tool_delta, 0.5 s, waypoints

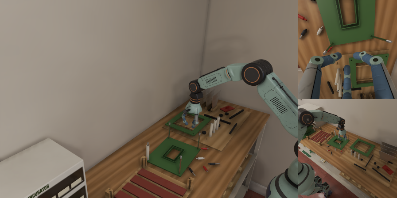R 270 757 1233, -4 100 3, -29 -4 96, 36, tips 0 -26 146, 22 13 147, -23 13 147. Base. Camera 1739, 1 44 90, 100 -2 0

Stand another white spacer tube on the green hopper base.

R324542521503496549501t500500500i499500499m501500499 B500500500
